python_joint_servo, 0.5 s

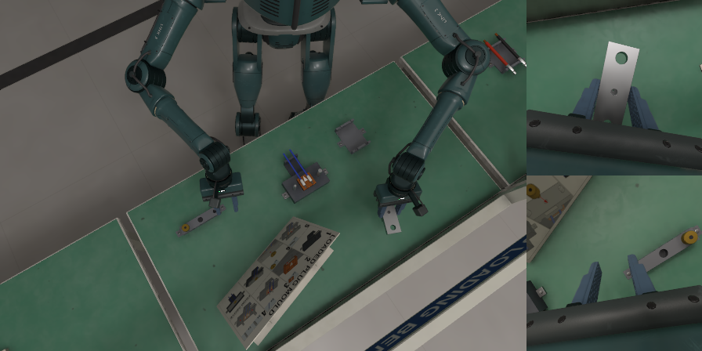R joints 52 36 -59 88 -135 73 35, 586 -198 86, 43 6 -90, 15 -99 0, 39. L joints 74 41 -90 75 -115 63 48, 609 274 76, 34 5 -94, 13 -99 0, 41. Torso joints 371. Base. Camera 806 -110 1117, -29 2 -96, 3 100 1
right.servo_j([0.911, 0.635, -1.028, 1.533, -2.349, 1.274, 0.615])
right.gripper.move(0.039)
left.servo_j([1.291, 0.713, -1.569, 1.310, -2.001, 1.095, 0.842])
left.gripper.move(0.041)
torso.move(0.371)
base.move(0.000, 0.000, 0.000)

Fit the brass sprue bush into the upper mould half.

right.servo_j([0.917, 0.723, -0.968, 1.294, -2.235, 1.137, 0.407])
left.servo_j([1.308, 0.616, -1.583, 1.388, -2.109, 1.292, 1.378])
left.gripper.move(0.031)
torso.move(0.372)
